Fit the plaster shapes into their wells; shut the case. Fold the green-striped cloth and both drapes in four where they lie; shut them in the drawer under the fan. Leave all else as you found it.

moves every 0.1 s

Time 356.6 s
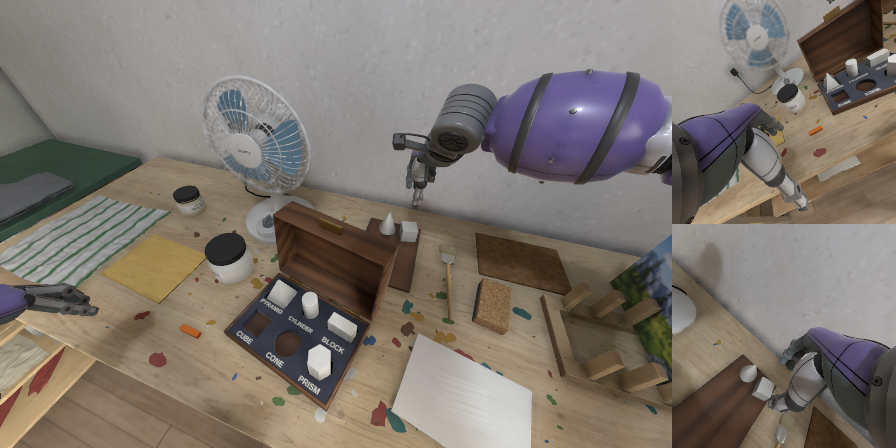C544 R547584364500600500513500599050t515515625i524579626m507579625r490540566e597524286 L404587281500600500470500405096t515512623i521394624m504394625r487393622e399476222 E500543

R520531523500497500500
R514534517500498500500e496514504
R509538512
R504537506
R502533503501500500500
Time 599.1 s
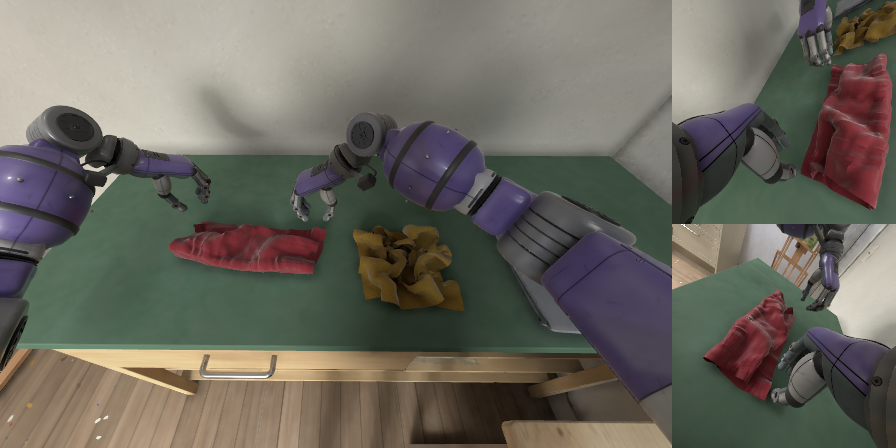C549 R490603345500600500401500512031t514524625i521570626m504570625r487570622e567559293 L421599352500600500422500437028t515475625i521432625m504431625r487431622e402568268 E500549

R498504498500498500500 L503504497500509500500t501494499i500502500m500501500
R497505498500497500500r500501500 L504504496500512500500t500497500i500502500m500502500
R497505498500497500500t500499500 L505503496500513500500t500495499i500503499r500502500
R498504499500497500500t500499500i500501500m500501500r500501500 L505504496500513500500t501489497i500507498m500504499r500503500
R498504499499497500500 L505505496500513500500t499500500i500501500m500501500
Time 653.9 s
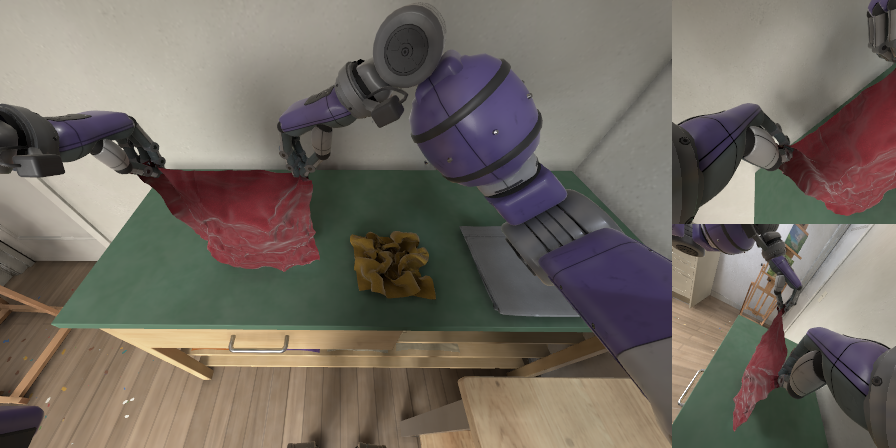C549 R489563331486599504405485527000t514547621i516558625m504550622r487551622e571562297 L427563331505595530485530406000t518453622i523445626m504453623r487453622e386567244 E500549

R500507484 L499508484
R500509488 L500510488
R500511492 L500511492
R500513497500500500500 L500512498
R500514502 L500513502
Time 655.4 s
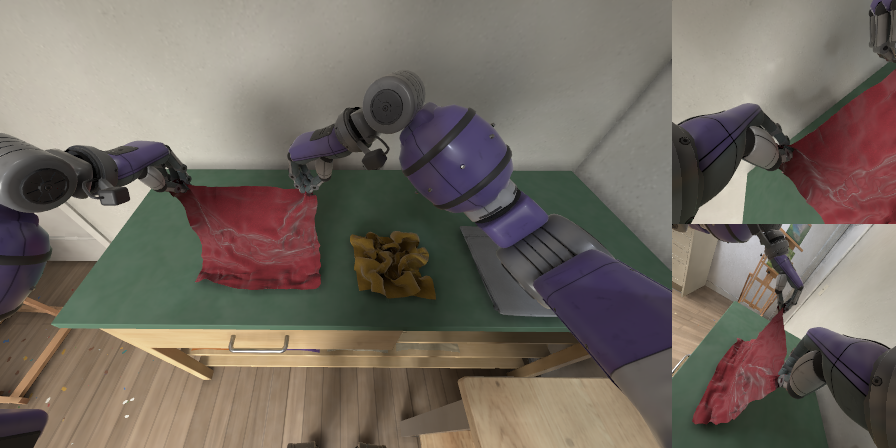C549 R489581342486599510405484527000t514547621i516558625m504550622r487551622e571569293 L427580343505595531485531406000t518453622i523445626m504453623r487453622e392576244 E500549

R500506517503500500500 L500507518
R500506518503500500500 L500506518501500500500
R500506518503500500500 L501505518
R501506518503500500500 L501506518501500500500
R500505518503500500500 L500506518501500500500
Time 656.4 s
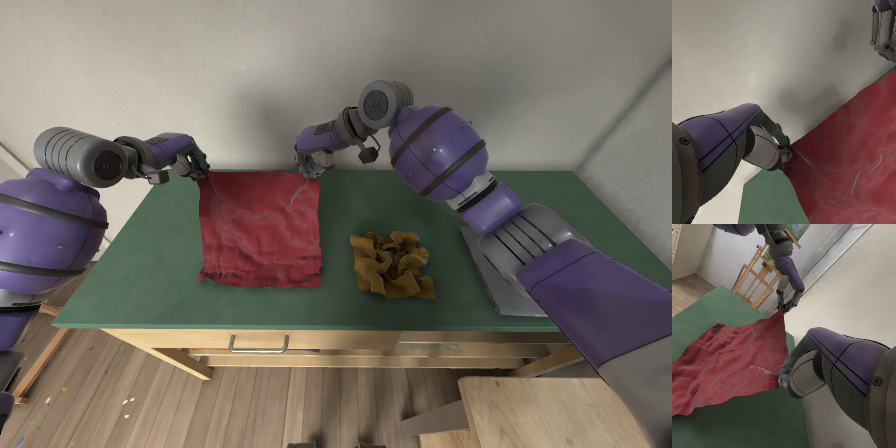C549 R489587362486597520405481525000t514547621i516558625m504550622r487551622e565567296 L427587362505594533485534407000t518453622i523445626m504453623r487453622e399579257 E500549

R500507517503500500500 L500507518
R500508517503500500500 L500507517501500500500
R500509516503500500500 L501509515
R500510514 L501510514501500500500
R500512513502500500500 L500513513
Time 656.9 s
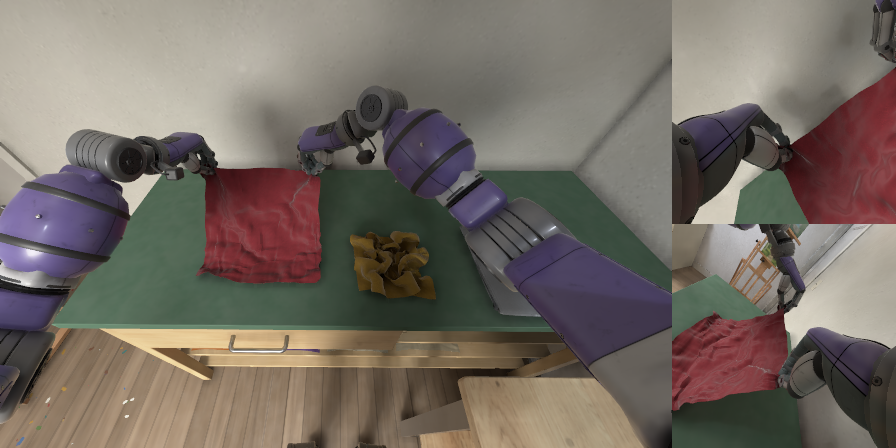C549 R489592370486596524405481524000t514547621i516558625m504550622r487551622e561566297 L427592371505594535484535408000t518453622i523445626m504453623r487453622e403579263 E500549

R500514511 L500514512501500500500
R500516510502501500500 L500515510
R500516510 L500516510501500501500
R501517510502500500500 L500517510
R500516509 L500516509501500500500
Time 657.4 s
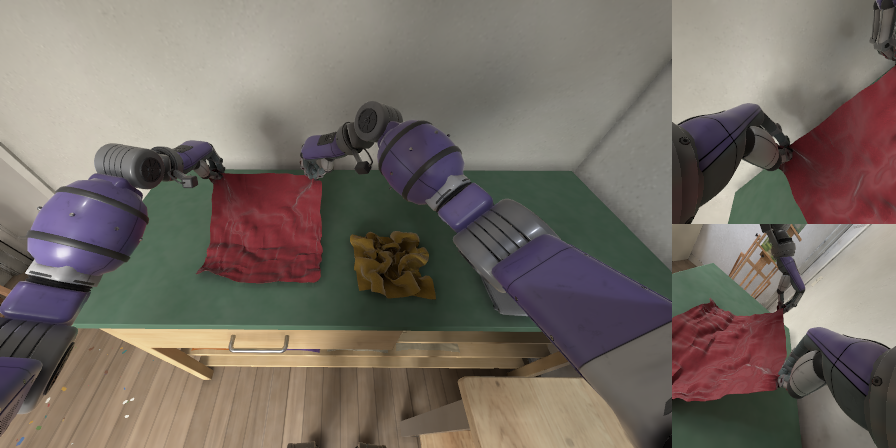C549 R489600376486595527405480523000t514547621i516558625m504550622r487551622e557567297 L427600376505593535484536408000t518453622i523445626m504453623r487453622e407581266 E500549

R500515508502500500500 L500515508
R500512507 L500513507
R500510505501500500500 L500509506501499500500
R500507504 L500506504
L500503502
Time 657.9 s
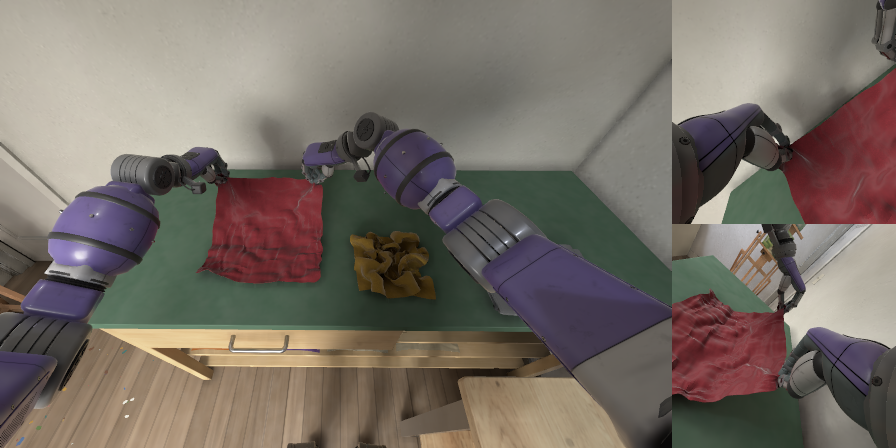C549 R489606379486595528405479523000t514547621i516558625m504550622r487551622e553567297 L427605379505593537485537408000t518453622i523445626m504453623r487453622e410583267 E500549

hold
hold
hold
hold
R500501496501500500500 L500501495
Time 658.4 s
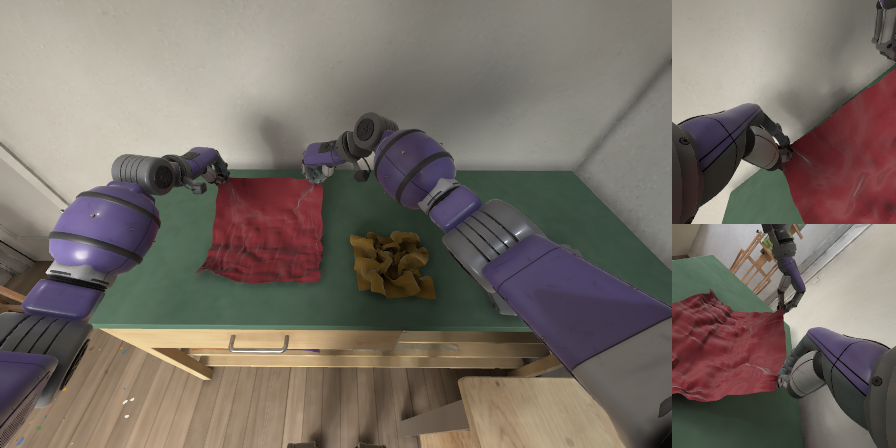C549 R489606378486595528405479523000t514547621i516558625m504550622r487551622e553567297 L427605379505593537485537408000t518453622i523445626m504453623r487453622e410583267 E500549

R499502491502500499500 L499502490501500500500
R499503485502500499500 L498503485502499500500
R498502481502499499500 L498503483502499499500
R498503480503499499500 L499503481502499499500
R498503480503499498500 L499503481502498499500
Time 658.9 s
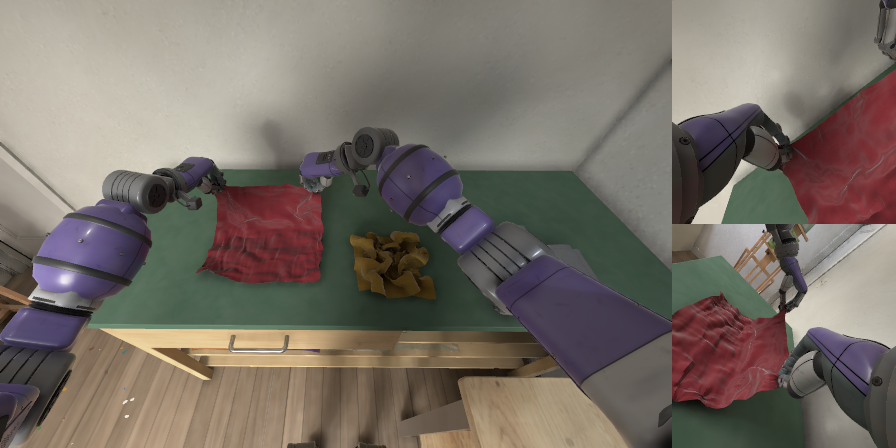C549 R488607370488594533404480521000t514547621i516558625m504550622r487551622e559573293 L426607371505592540487540409000t518453622i523445626m504453623r487453622e407585259 E500549

R498504480503500498500 L498504481502498499500
R498504481503500499500 L498505481502499499500
R498505481503499499500 L498506481502499500500
R499506481504499498500 L498506482502499500500
R499507481505499498500 L499507482502498500500
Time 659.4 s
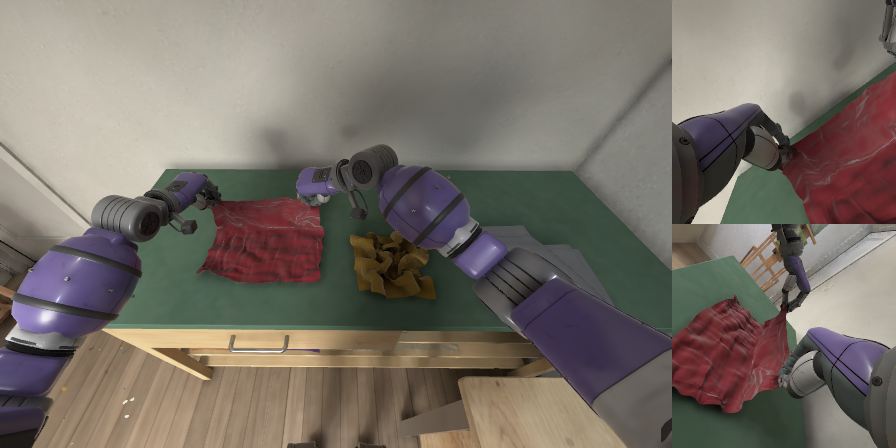C549 R488609360491592539403482519000t514547621i516558625m504550622r487551622e565579287 L425609361505590543490544411000t518453622i523445626m504453623r487453622e405589248 E500549

R499508481505500498500 L499507482502498500500
R498508482505500498500 L499508482502499500500
R498509482506500498500 L498508483502499500500
R498509482506499499500 L498509483502499499500
R499509482506499499500 L499509483502499499500
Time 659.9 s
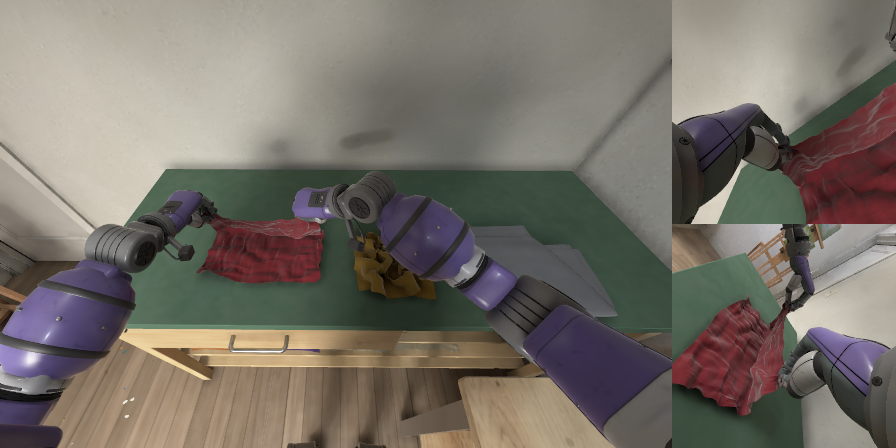C549 R487613351493587549403483516000t514547620i516558625m504550622r487551622e570586280 L425614352504588547492547412000t518453622i523445626m504453623r487453622e406592237 E500549

R499510483506500498500 L499510483502498500500
R498512483506500498500 L499511484502498500500
R498512484506500498500 L499512485502498500500
R499513485507500498500 L499514486502499500500
R499514486507500498500 L498515486502499500500
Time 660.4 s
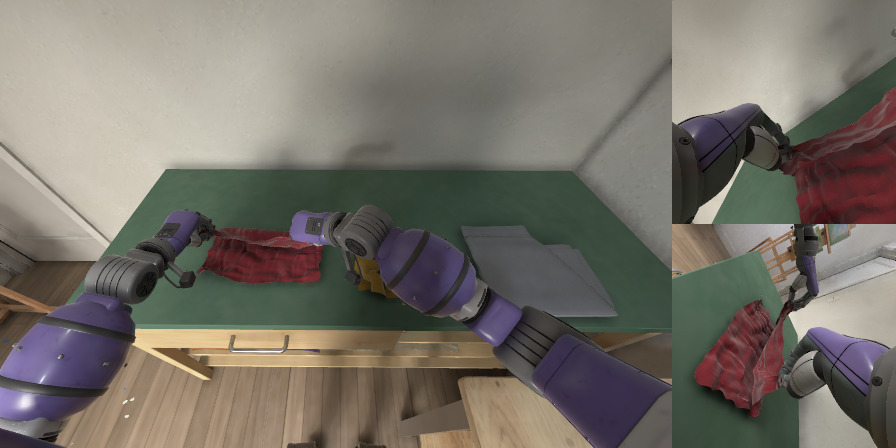C549 R486620343496581559402485514000t514547620i516558625m504550622r487551622e571592271 L424620344503586551495551414000t518453622i523445626m504453623r487453622e409594226 E500549

R499515486507500498500 L498515487502498500500
R498516487507500499500 L499515488502498500500
R498516487507500499500 L499515489502499500500
R498517488507500498500 L499516489502499500500
R499517489507500498500 L499517490502499500500
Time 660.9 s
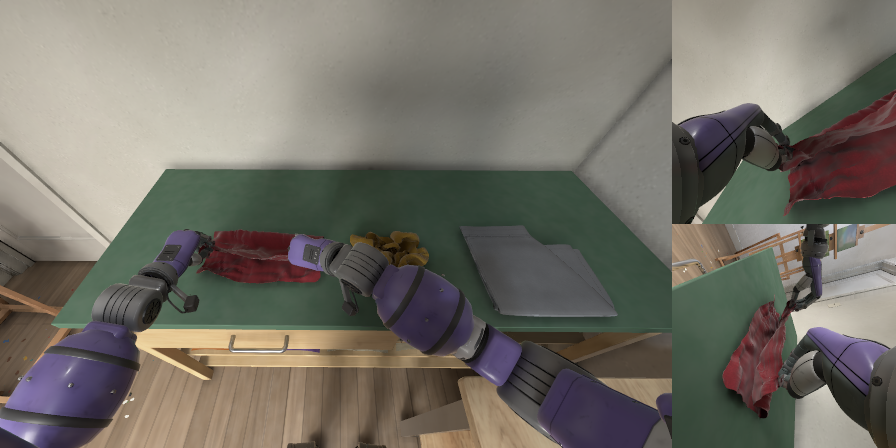C549 R485628336498573568402486513000t514547620i516558625m504550622r487551622e571598261 L423628338502584554497554416000t518453622i523445626m504453623r487453622e413596218 E500549

R499518489506501498500 L499517491502498500500
R499517490505501499500 L499517491
R499515492504500499500 L499515493501499500500
R499513494504500499500 L499514494501499500500
R499511495503500499500 L500510495
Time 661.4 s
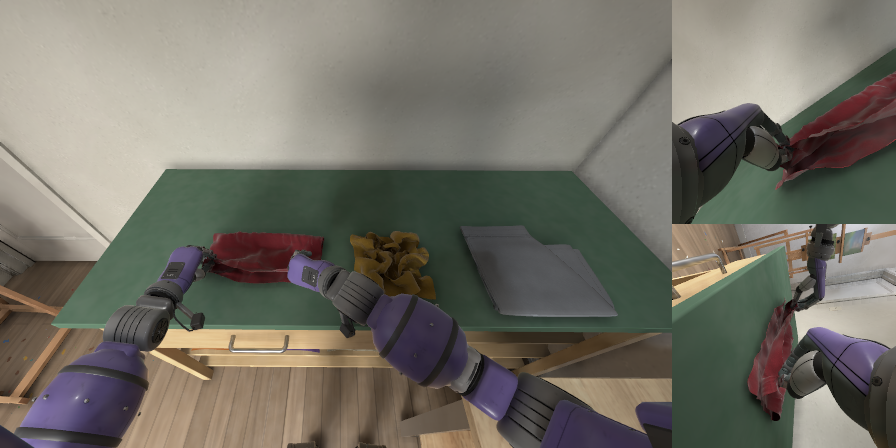C549 R485636332500567574402487512000t514547620i516558625m504550622r487551622e569602252 L423636334501583556499556417000t518453622i523445626m504453623r487453622e417598214 E500549

R500508497502500499500 L500507497501500500500
R500504498 L500504499
hold
L500500500
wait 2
R500502499 L500501498
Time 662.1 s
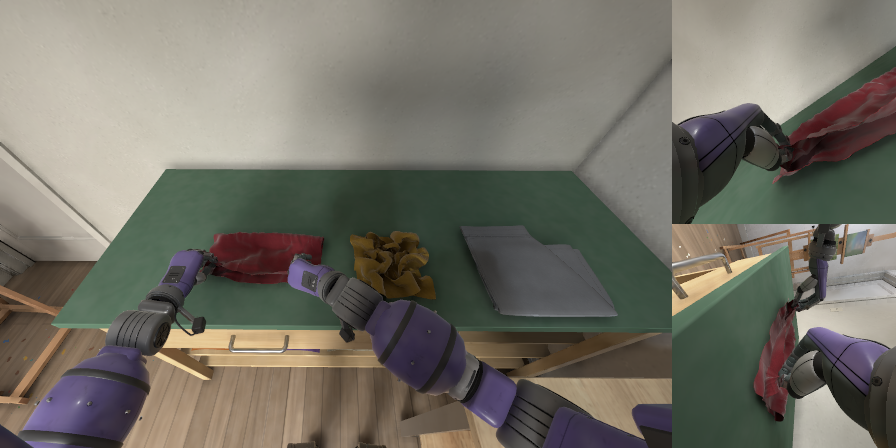C549 R485637331501566575401488512000t514547620i516558625m504550622r487551622e568603250 L423637333501583556499556417000t518453622i523445626m504453623r487453622e418598213 E500549

R501503497t504520490 L500503496
R501504495t504513494i503484494m500500501r500501500 L500503495t500483492i497514494m500501499r500497500
R501504495t502499501i504493498m500506503r500506500 L500502496t498497498i498506497m500495501r500494500
R501504496t501487504i504501500m500510503r500507499 L500502497t497513502i499496500m500487502r500491500
R502503496m500508502r500507500 L500502498t498510503i499500500m500491503
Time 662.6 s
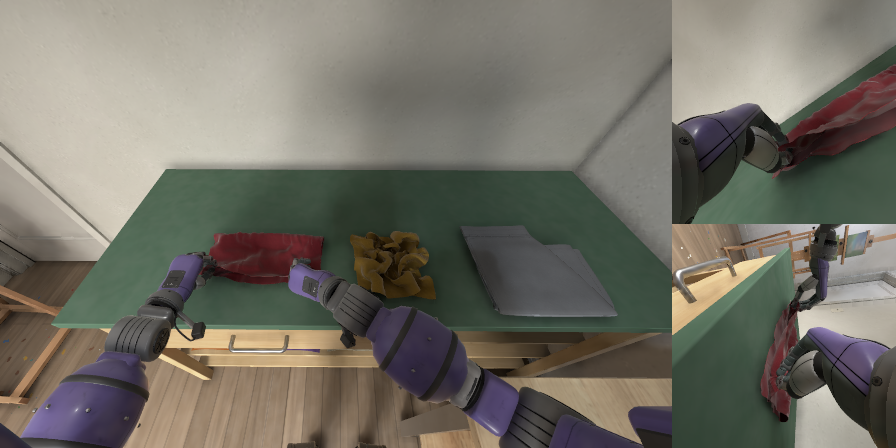C549 R485639329501566575401488512001t515541623i521557625m504557625r487557621e569603248 L423639331501583556499556417000t516459623i521443625m504445624r487446622e418598212 E500549

R502502495t499481503i501508500m500510501r500509500 L500501497t498515502i499494500m500488502r500490500
R501501494t500493501i501503500m500503500r500503500 L500500495t499506501i500497500m500496501r500495500
R501501492t500493500i500506500m500506500r500507500 L500500493t500508500i500492500m500493500r500491500
R502501490t500500499i500501500m500502500r500502500 L500500490t500501500i500499500m500500499r500498500
R502500488t500496500i500506500m500506500r500506500 L500498487t500505500i500494500m500495500r500494500
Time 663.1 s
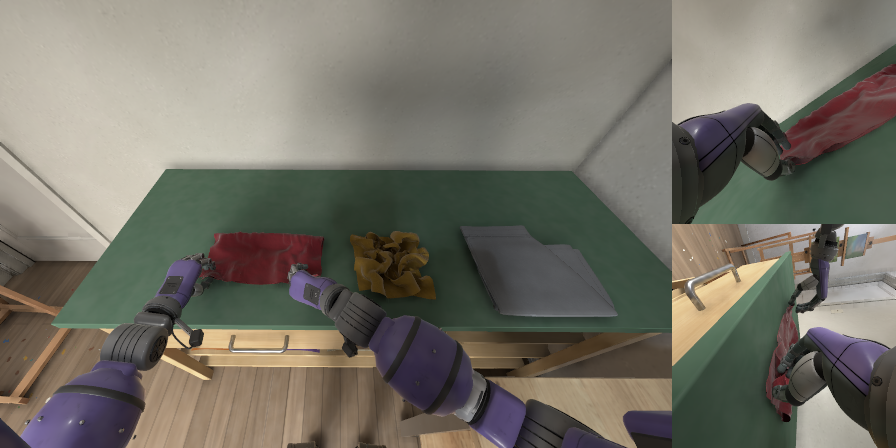C549 R486640325501566575401488512021t515529624i521564625m504564625r487565621e570604245 L423639328501583556499556417017t515470625i521437625m504437625r487436622e418597209 E500549

R502498486t500499500i500502500m500502500r500502500 L500496485t500501500i500499500m500499500r500499500
R501493485t500496500i500505500m500504500r500505500 L500491485t500506500i500494500m500494500r500494500
R501486486t500497500r500503500 L500485486
R502479490 L499479490i500496500
R502475494 L500475494
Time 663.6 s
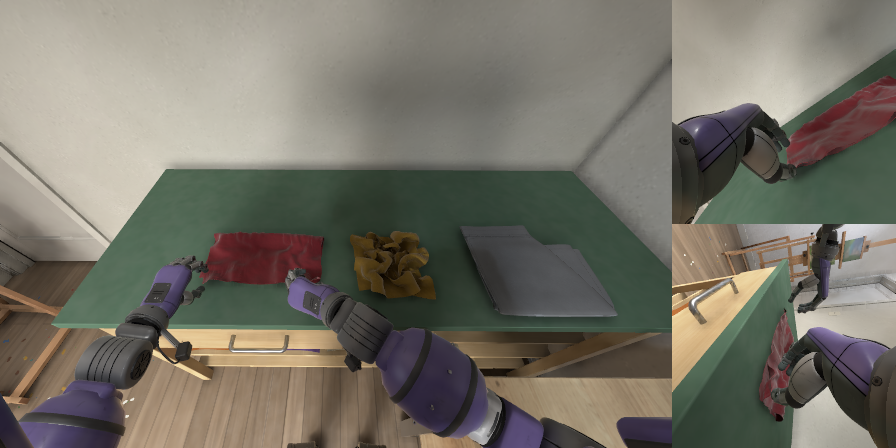C549 R487633318501566575401488512030t515525624i521569625m504569625r487570621e572604240 L422631321501583556499556417029t515475625i521431625m504431625r487430622e417594201 E500549

R503471497 L500473497
R504472499 L500476499
R503481500 L500484500
hold
L500499500
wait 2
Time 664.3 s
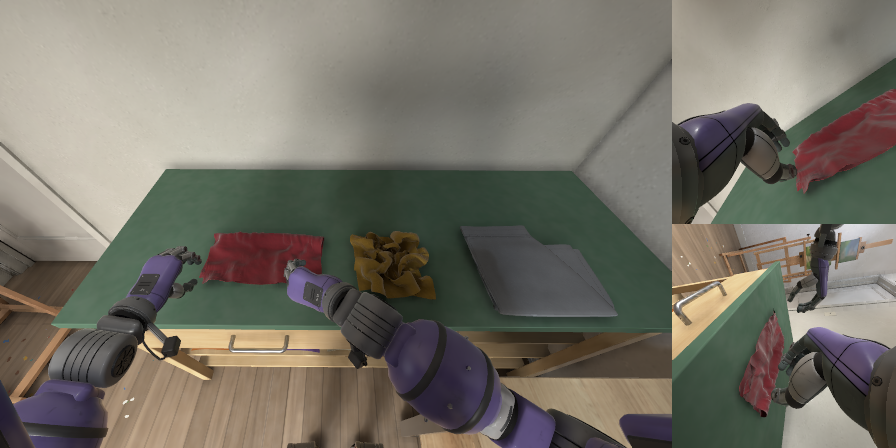C549 R488623318501566575401488512030t515525624i521570625m504569625r487570621e574603242 L423623320501583556499556417030t515476625i521431625m504431625r487430622e415592199 E500549

B500504500
B500510500
B500517499
B500524499
B500529499
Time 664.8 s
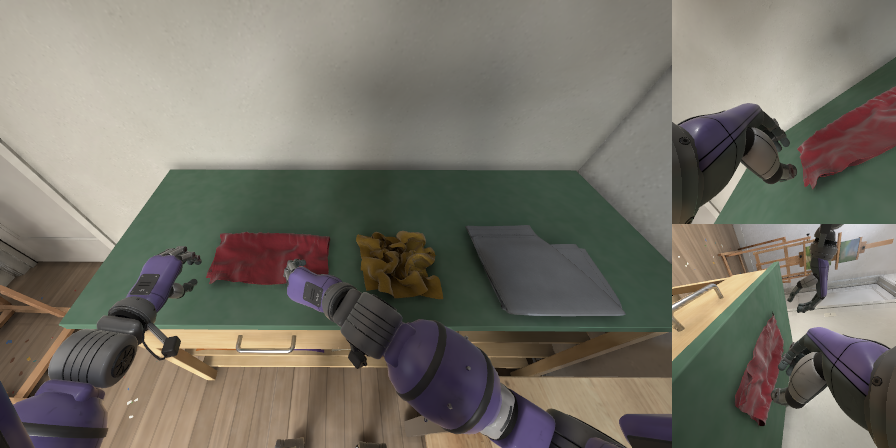C549 R488623318501566575402487512030t515525624i521570625m504569625r487570621e574603242 L422623320501583556499556417030t515476625i521431625m504431625r487430622e415592199 E500549

B500532499
B500534499
B500535499
B500534500
B500530500
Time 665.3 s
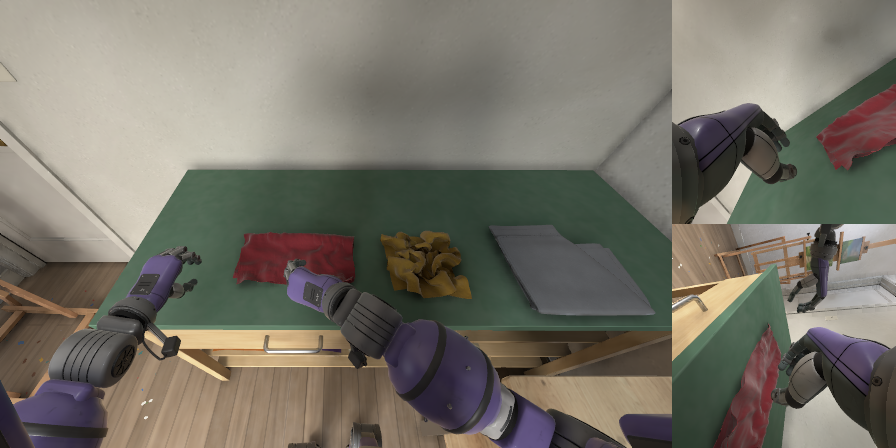C549 R488623318501566575401488512030t515525624i521570625m504569625r487570621e575603242 L423623320501583556499556417030t515476625i521431625m504431625r487430622e416592199 E500549

B500527499
B500521499
B500515499
B500508500
hold
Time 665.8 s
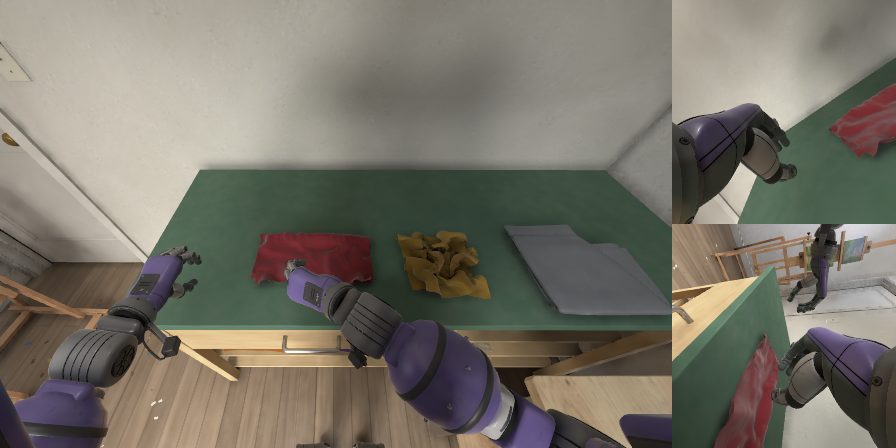C549 R489624318501566575401488512030t515525624i521570625m504569625r487570621e575603242 L423623320501583556499556417030t515476625i521431625m504431625r487430622e416592199 E500549

hold
hold
hold
hold
hold
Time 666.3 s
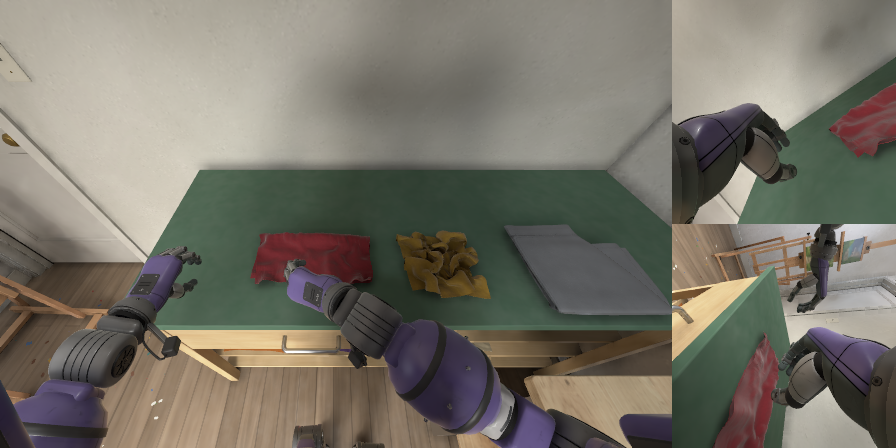C549 R488623318501566575401488512030t515525624i521570625m504569625r487570621e575603242 L423623320501583556499556417030t515476625i521431625m504431625r487430622e416592199 E500549

hold
R508498502498500500500 L508499502499504501500m500499500
R516497504496500500500t500499500m500501500 L516499504497508501500t500501500i500499500r500499500
R525495507494500500500 L525498507495511502500
R531494508493500500500r500501500 L531498508494514502500t500502500i500498500m500498500r500498500
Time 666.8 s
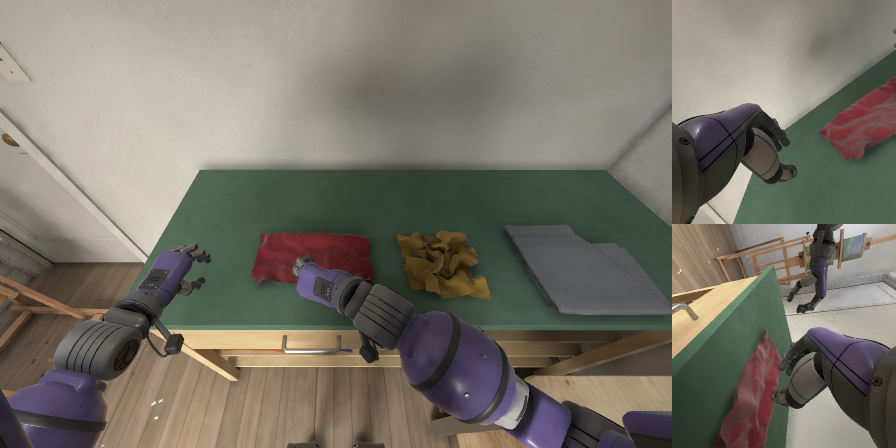C549 R494622319501570572401488513031t515524624i521570625m504570625r487570621e580600245 L429622322505585553490553416031t515476625i521430625m504430625r487430622e410590203 E500549

R534494509492500500500 L533497508494516502500
R534493509492500500500i500501500 L533497508494516502500t501502500r500498500
R534493510492500500500 L533497508494516502500i500499500m500499500
R534494510492500500500t500499500m500501500 L534498508493516502500t500502500i500498500m500499500r500498500
R533494509492500500500 L533498508493516502500m500499500
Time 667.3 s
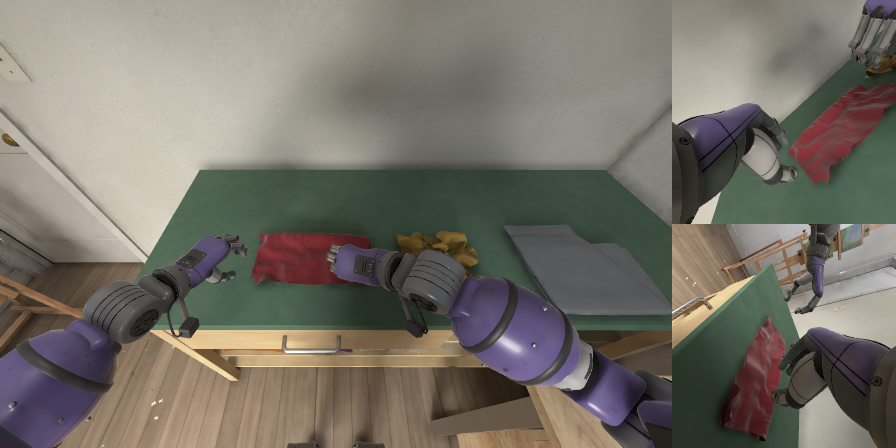C549 R512619323501579561401490514032t515524624i521570625m504570625r487571621e597589251 L447621326514591540463542417035t515478625i521428626m504428625r487427622e397584220 E500549

R534493509492500500500r500501500 L533497508494516502500t500502500m500498500
R534493509492500500500 L533497508494516502500i500499500
R534494509492500501500i500501500 L534497508494516502500t500502500i500499500m500498500r500499500
R534495509492500501500 L533499509494516503500i500499500
R535495510492500500500 L534500510495517503500i500498500m500499500r500498500
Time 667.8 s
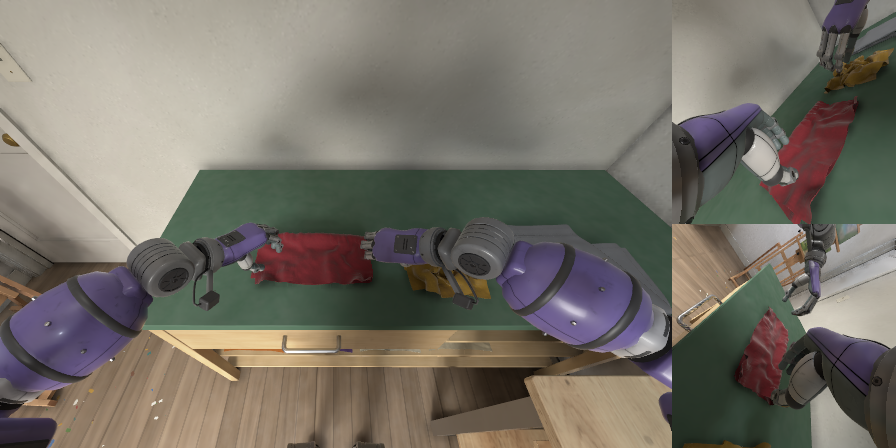C549 R531616328500587549402491515033t515523624i521571625m504571625r487572622e610574253 L465620329519595525438531428040t515481625i521426626m504425625r487426622e395581242 E500549

R533497510492500501500 L533501510496516504500t500501500m500499500
R533499510491500503500t500499500m500501500 L533503510496516505500t500502500m500499500r500498500
R534502511491500505500 L532504510497516505500i500499500m500499500
R535504512490500506500 L533505510497516505500t500502500i500499500m500498500r500498500
R533504512490500506500 L532505510497515506500i500499500r500499500
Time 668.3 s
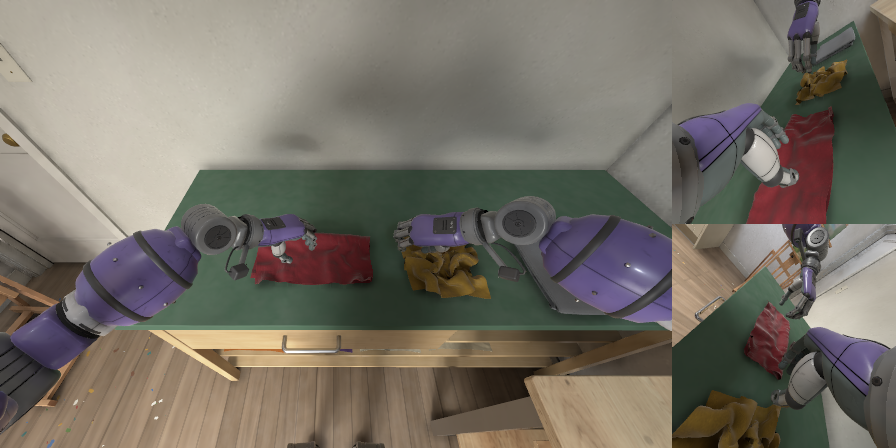C549 R548617333495594535402488517034t514522624i521571625m504572625r487572622e615565254 L482623334516598513417520447043t515483625i521424626m504424625r487423622e405583261 E500549

R534504512490499506500r500501500 L532505511497516506500i500498500m500498500r500499500
R533505512491499506500 L531505511498515506500t500501500r500499500
R533505512491500506500 L532505510498515505500t500502500i500498500m500499500r500498500
R534505512490500506500 L533505510497516506500
R533505511491500506500t501499500i500501500 L531505510497515506500m500499500
